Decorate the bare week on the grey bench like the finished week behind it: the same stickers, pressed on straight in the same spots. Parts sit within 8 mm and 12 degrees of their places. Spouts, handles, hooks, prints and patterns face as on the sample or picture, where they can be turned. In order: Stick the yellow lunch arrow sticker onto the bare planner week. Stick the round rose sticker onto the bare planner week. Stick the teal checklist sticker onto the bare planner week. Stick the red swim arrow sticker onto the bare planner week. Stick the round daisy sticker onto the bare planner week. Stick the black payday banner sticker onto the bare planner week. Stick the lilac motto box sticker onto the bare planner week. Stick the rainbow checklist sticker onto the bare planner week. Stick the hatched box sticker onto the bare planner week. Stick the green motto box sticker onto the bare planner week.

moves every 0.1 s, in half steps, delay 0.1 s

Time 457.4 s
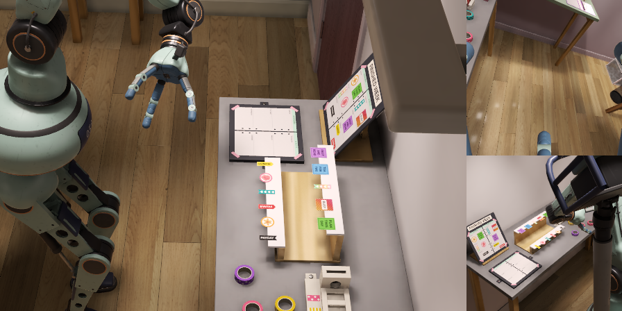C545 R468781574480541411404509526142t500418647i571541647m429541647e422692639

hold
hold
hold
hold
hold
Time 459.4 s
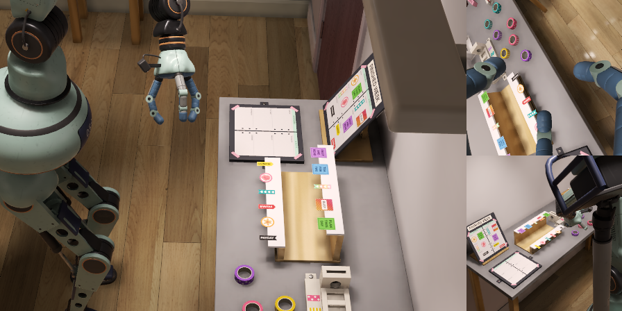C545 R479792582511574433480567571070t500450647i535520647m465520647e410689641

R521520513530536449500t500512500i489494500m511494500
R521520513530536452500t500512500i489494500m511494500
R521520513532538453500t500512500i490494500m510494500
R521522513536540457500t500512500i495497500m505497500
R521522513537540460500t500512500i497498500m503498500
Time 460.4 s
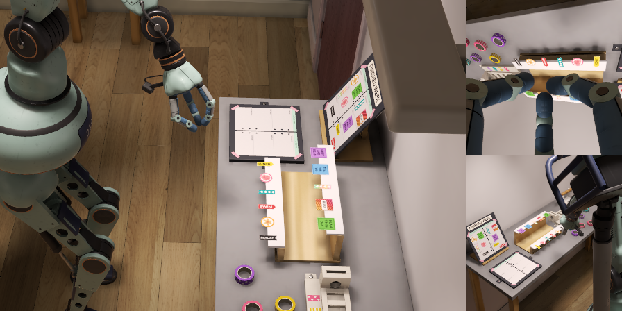C545 R492804590541585467572492569013t500480644i510506643m490506643e411689639

R509510505517518486500t500499502i508504504m492504504
R506508505513512490500
R506506505513512490500
R506506505513512490500
R508506506513512490500
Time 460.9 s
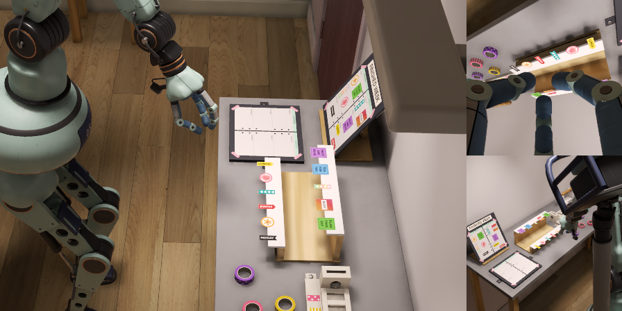C545 R495806591547584473581472551022t500481646i517509647m483509646e414690637

R506506505513512490500
R506508505513512490500
R506508505516512490500e507504495
R503506505516514490500e515496489
R510504503516516490500
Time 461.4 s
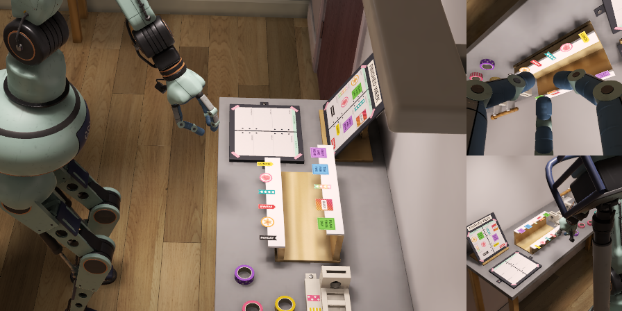C545 R496806592551583477583460539023t500480646i517509647m483509647e414692637

R512522505516516493500
R506510505519518487500
R508512509528528482500
R519518511541538477500
R527522512545542475500
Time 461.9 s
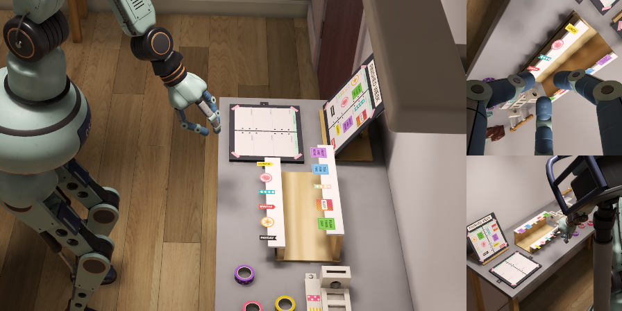C545 R499811595556581484583445511023t500480646i517509647m483509647e419692634

R524522512546544474500
R520520514546542476500
R520522514548542478500
R521522515549540479500
R520522514551538480500
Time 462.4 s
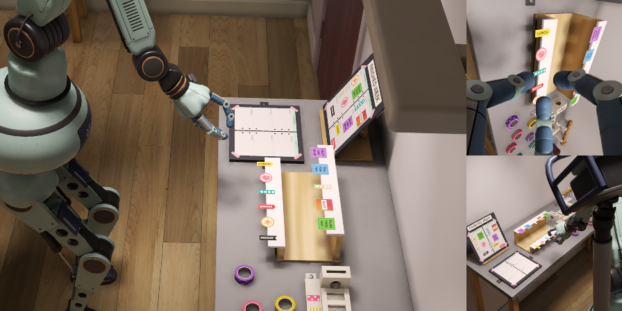C545 R506817598569572492561436454023t500480646i517509647m483509647e427695629

R518520513548534483500
R518518510543528487500
R515516510537524487500
R512514508533520489500
R506508505519512493500
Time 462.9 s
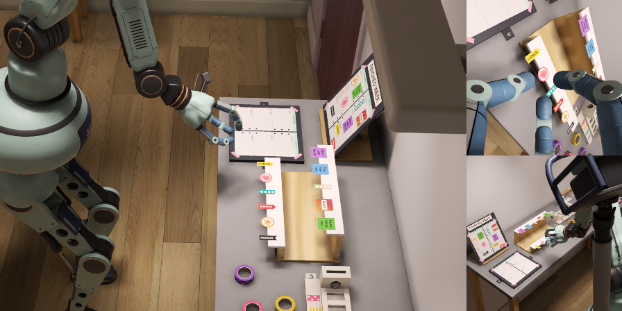C545 R511821602578563499534456417023t500480646i517509647m483509647e436701623

hold
R500500500500500500500
hold
R500500500
R502504501
R507518498503500497500
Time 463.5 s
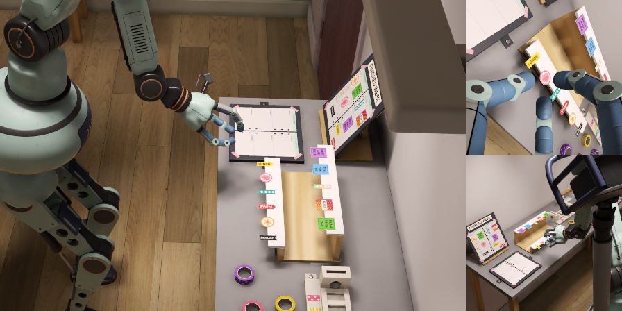C545 R512822602579561500531460413023t500480646i517509647m483509647e438703622

R515536495504500493500
R523556491502500488500
R528572492502500486500
R526578494500500484500
R521578497499502483500
